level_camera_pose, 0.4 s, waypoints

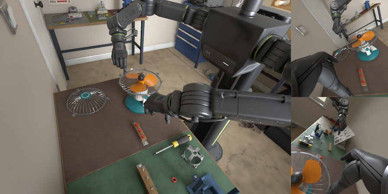R -69 395 604, 14 98 -13, 6 -14 -99, 60, tips 13 -10 103, 13 87 104, 5 37 66, -8 34 55, -18 33 50. L 59 394 347, -2 98 18, 76 14 -64, 61, tips 13 11 103, 13 -89 104, 5 -37 63, -8 -34 56, -18 -33 50. Base. Camera 651, 4 68 73, 100 -6 0
R483599401514598487506486401060t500500500i500500500m500500500r500500500l500500500 L515598337498598518576514436061t500500500i500500500m500500500r500500500l500500500 B500500500

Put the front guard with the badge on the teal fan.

R483598400513598487506487401060t500499500i500502500m500500497r500500499 L516598336498598519576514436061t500499500 B518486480
